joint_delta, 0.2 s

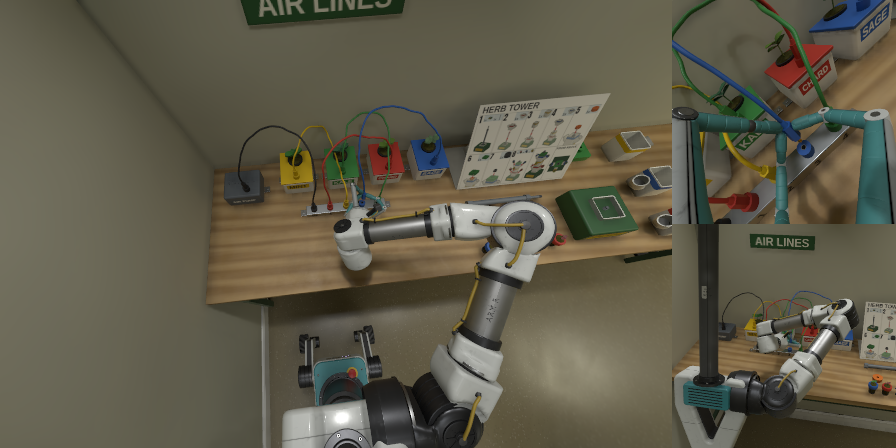R joints 134 32 -119 123 -142 88 89, 723 -155 74, 87 -25 -43, -49 -32 -81, 9, tips 0 -9 165, 13 10 168, -8 0 164. Torso joints 134. Base. Camera 310 -12 852, 35 -4 -93, -12 -99 0

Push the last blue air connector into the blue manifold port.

R500501500500500500500491t500505497i487490492m509500496
